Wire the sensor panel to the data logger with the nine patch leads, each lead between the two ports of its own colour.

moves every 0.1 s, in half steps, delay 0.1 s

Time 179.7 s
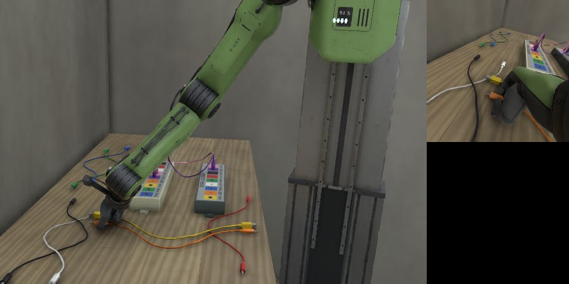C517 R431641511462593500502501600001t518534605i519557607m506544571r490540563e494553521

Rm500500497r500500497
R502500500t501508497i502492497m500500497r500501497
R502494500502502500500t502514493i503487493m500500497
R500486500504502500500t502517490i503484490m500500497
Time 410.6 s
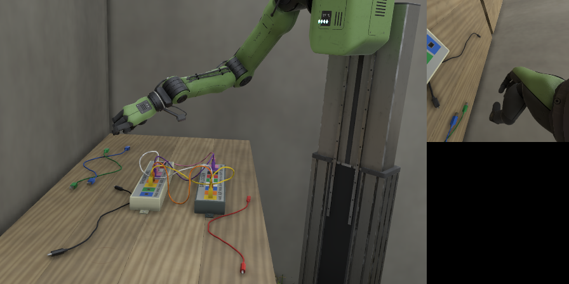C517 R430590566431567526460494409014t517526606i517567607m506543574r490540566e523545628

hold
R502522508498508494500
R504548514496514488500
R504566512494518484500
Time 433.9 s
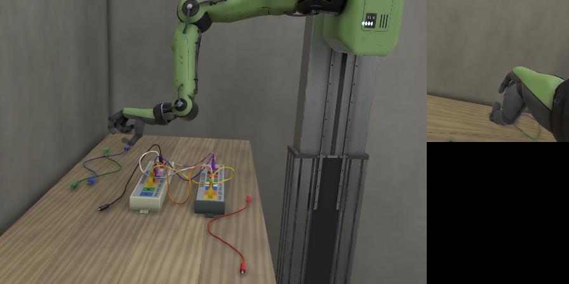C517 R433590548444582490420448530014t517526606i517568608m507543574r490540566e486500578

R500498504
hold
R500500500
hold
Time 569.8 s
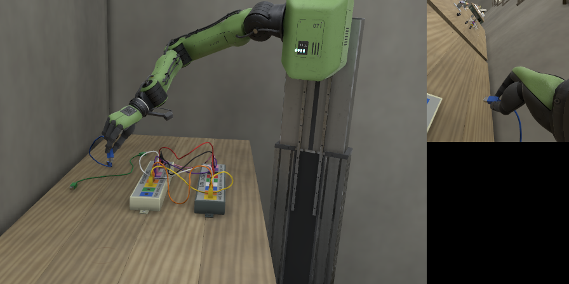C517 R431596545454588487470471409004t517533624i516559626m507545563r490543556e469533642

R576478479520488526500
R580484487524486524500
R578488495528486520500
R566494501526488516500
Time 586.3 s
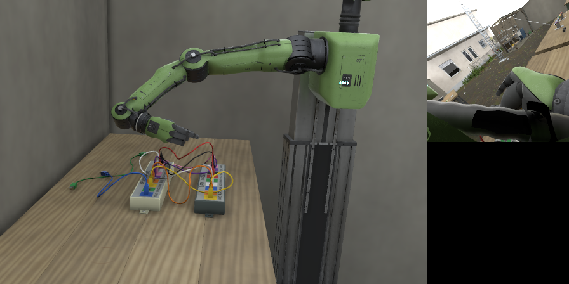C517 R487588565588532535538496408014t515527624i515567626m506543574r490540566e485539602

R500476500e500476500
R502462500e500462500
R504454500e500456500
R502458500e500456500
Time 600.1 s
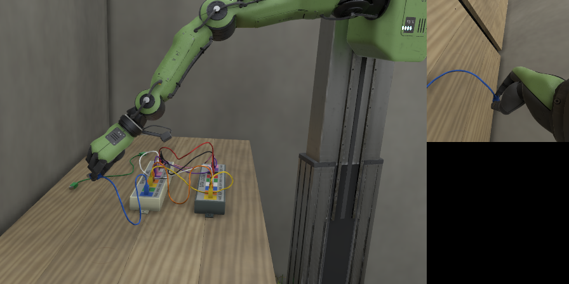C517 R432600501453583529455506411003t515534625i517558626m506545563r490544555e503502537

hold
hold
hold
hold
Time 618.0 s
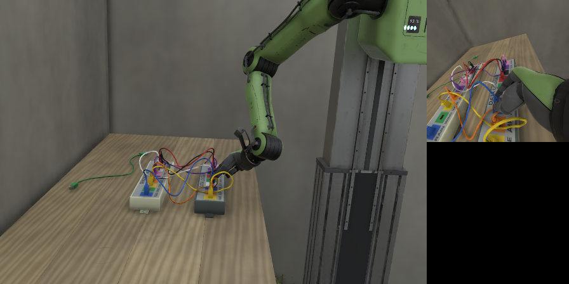C517 R505619561425566500511512599002t511534624i517558626m506545563r490544555e537534582

R500510500498502500500
R500510498
R498510496500500498500
R498508496
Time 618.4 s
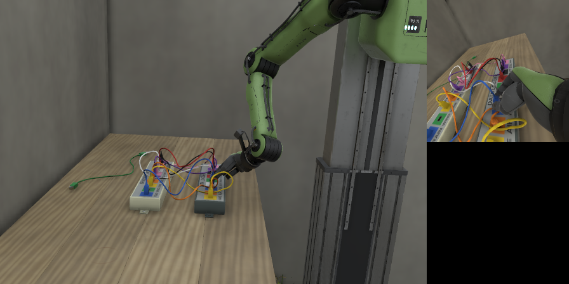C517 R505620561425566501512513598003t514534624i517558626m506545563r490544555e538535582

hold
hold
hold
R500498492
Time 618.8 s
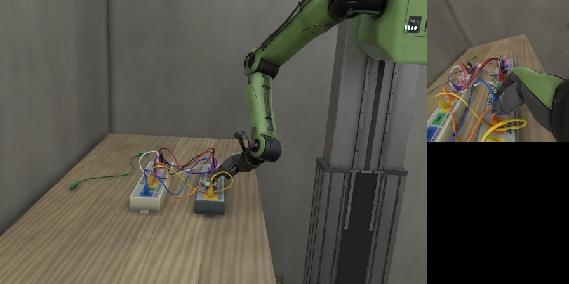C517 R505621561425566501512512599003t514534625i517558626m506545563r490544555e538535581

R500490490498498500500
R500492494
hold
hold
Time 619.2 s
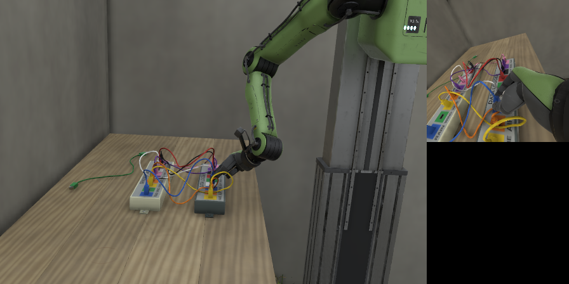C517 R505619560425566500511513599002t512534624i517558626m506545563r490544555e537534582

hold
hold
R498502502
R498502504498500500500
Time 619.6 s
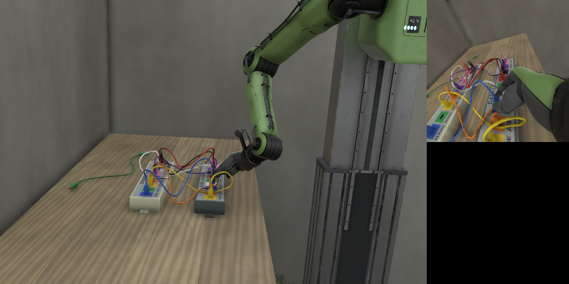C517 R505619560425566500511513599002t512534624i517558626m506545563r490544555e537534582

R498504504
R498508500
R500510500500502500500
R500510500
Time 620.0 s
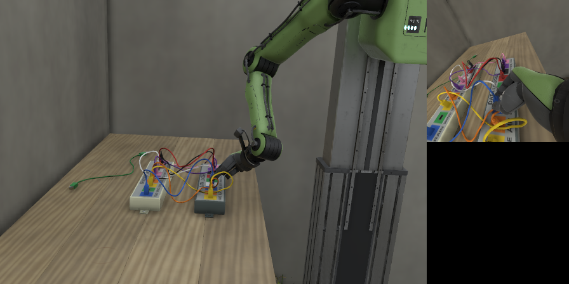C517 R505620561425566500512514598003t514534624i517558626m506545563r490544555e537534582

R498510498500500498500
R498508498
hold
hold
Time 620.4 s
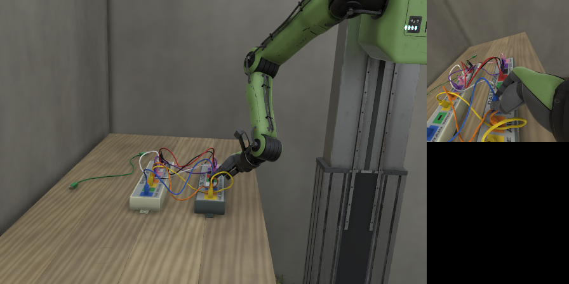C517 R505621561425566500512514598003t517533625i517558626m506545563r490544555e538534582

hold
R500498494500500500500
R502490492
hold
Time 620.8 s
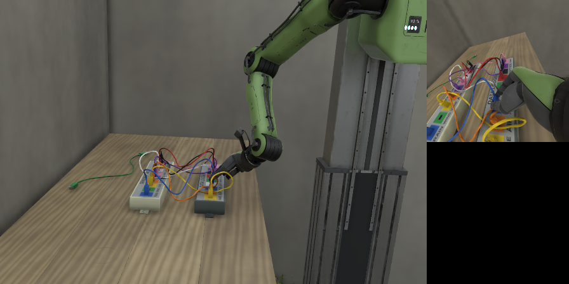C517 R505620560425566500512514598003t516533625i517558626m506545563r490544555e538534582

R500496498500500500500
hold
hold
R500500500
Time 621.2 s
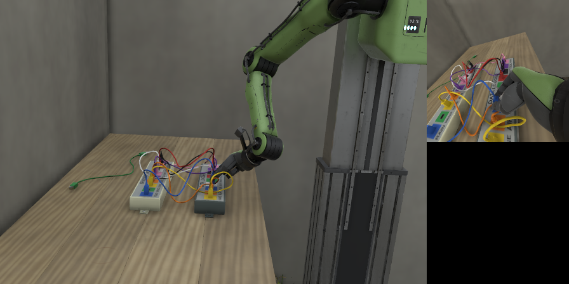C517 R506619560425566499511514598003t514534624i517558626m506545563r490544555e537534582

hold
hold
R498492498506498500500
R496486496510494498500
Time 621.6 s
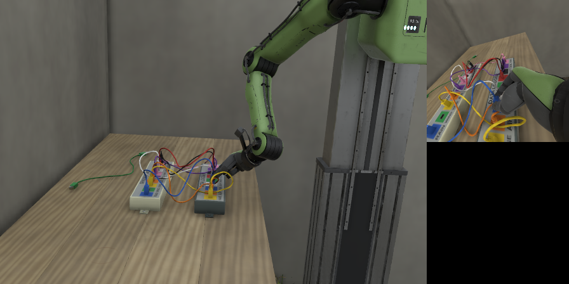C517 R505619560425566500511513598003t513534624i517558626m506545563r490544555e537534582

R490484494516492498500
R486484494522492498500
R484486492526492496500
R482488490528494496500
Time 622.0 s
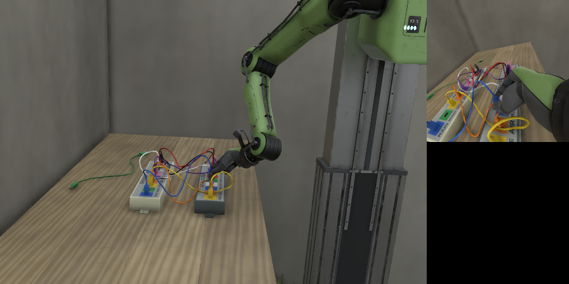C517 R503616559426567505506500600002t512534624i517558626m506545563r490544555e536534580

R482490490526494496500
R484492492524496494500
R486494494522498496500
R488494494516498496500
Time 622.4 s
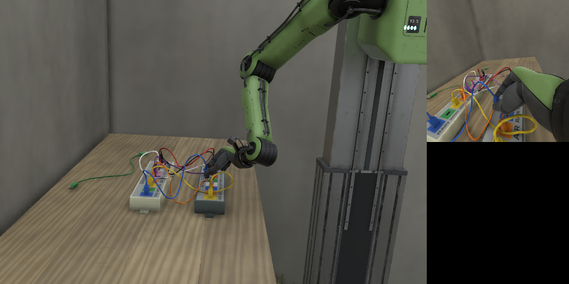C517 R500614558429569515502480598002t512534624i517558626m506545563r490544555e535537576

R494496496508498498500
hold
hold
hold
R514508508480504506500
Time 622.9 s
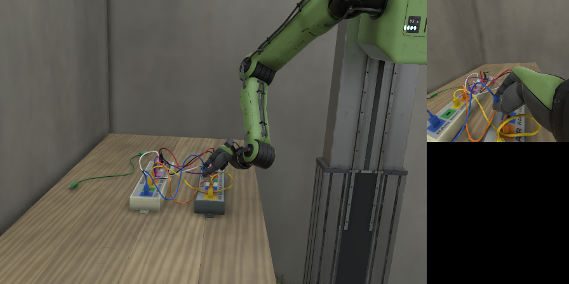C517 R499613557430569518501475597002t512534624i517558626m506545563r490544555e534538574

R528516516462508512500
R530518518460510510500
R524516514468510508500
R518516508478510504500
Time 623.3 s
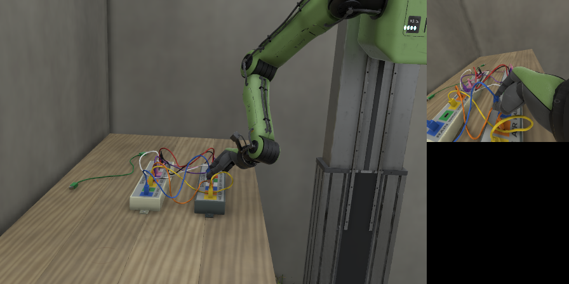C517 R503616559426567508506496600002t512534624i517558626m506545563r490544555e536536579

R510516502486506502500
hold
R502502502
hold
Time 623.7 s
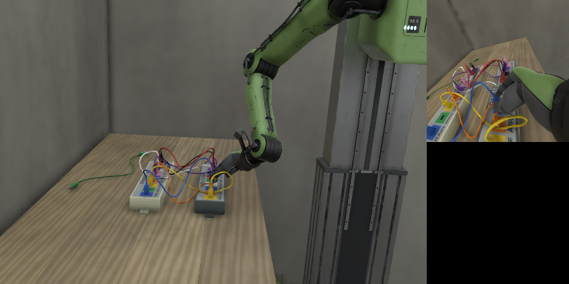C517 R505619560425566503511508599002t512534624i517558626m506545563r490544555e537535580

hold
R504504496500502500500
R506508492498502500500
R504510494498502500500
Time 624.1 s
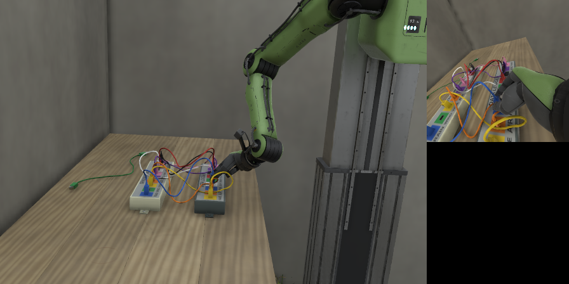C517 R505619560425566504512508599002t512534624i517558626m506545563r490544555e538536580

R500510498
R498510500500500498500
R500510500
hold
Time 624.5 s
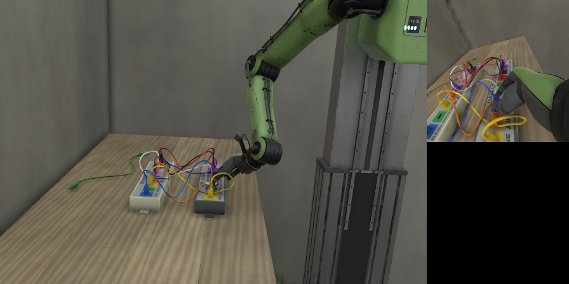C517 R506621559425566504513509599003t513534624i517558626m506545563r490544555e539537580

hold
hold
R496498502500500500500
R496490504500498502500
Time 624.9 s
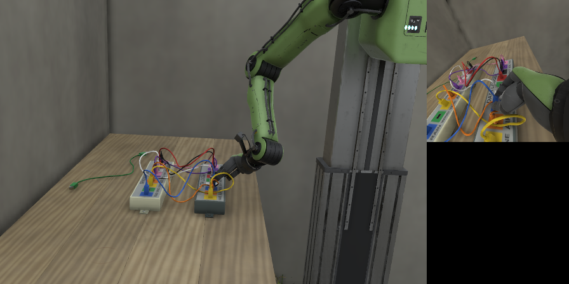C517 R506621559425566504513509599003t514534625i517558626m506545563r490544555e539537580

R496490504
hold
R500498500
hold
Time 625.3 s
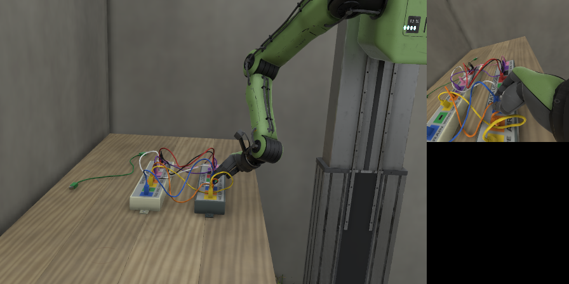C517 R505619560425566503512509599002t512534624i517558626m506545563r490544555e538536581

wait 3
R498500500
hold
R500500500
hold
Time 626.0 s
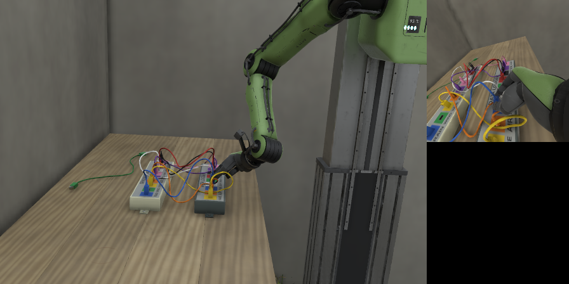C517 R505619560425566503512509599002t512534624i517558626m506545563r490544555e538536580

hold
R500476500504496502500
R500452500506492502500
R500442502508492504500
R500442502508492504500
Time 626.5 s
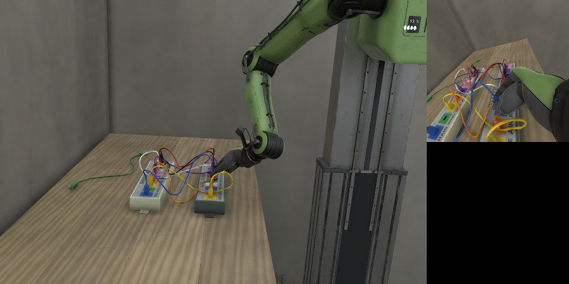C517 R505614560424565503509507599002t512534624i517558626m506545563r490544555e536533582

R500442500508490504500
R500446500506490504500
R498468500504494502500
R498490500
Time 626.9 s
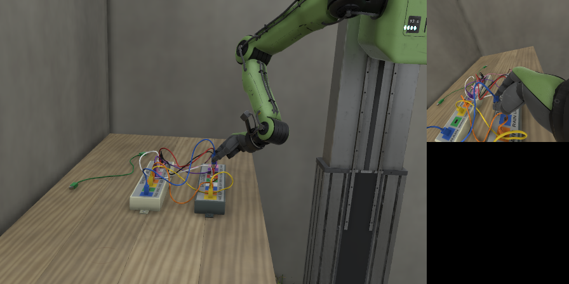C517 R505602560423563501502501600002t511534624i517558626m506545563r490544555e531525584

hold
hold
hold
R496486482502492498500
R492474458502484498500
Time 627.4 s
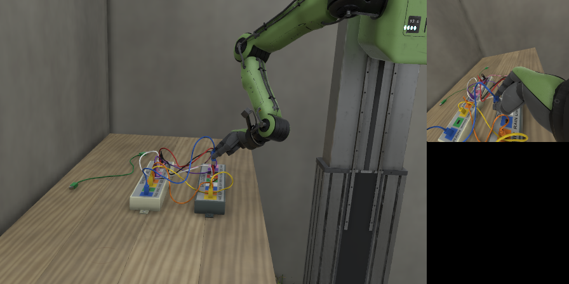C517 R505601560422563500501500600002t511534624i517558626m506545563r490544555e530524584

R487478436500480496500
R483490422498480494500
R485504430498486496500
R490512450498494496500
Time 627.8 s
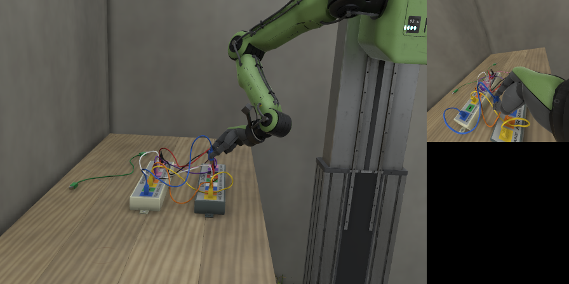C517 R503597547425566490488501599002t511534624i517558626m506545563r490544555e525523579

R494508474
hold
R500498500498500500500
hold
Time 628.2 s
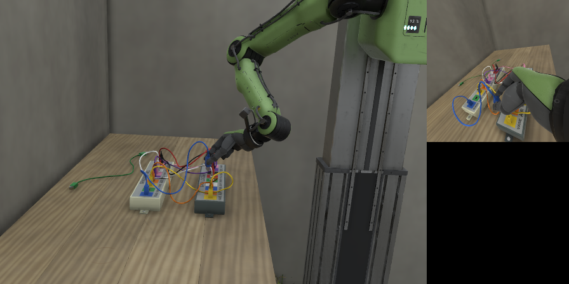C517 R501599540427567488485501599002t511534624i517558626m506545563r490544555e525527575

R500500500
B501500500
B507500498
B518500495
